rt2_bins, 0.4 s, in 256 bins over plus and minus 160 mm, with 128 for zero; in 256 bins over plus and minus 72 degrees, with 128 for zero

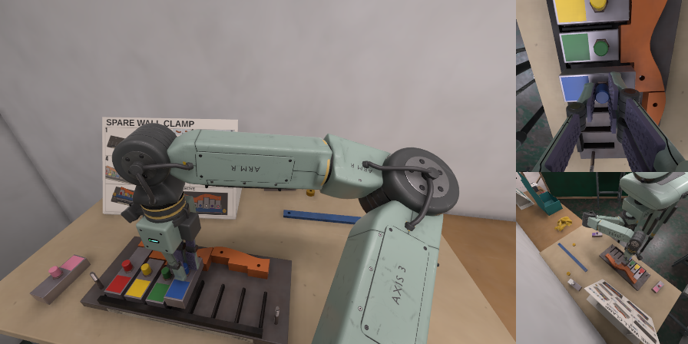R 437 247 97, -2 -2 -100, 100 8 -2, 14. Base. Camera 241 28 480, 80 27 -54, 32 -95 0

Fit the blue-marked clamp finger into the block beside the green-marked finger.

0 128 128 120 128 128 128 255 128 128 128
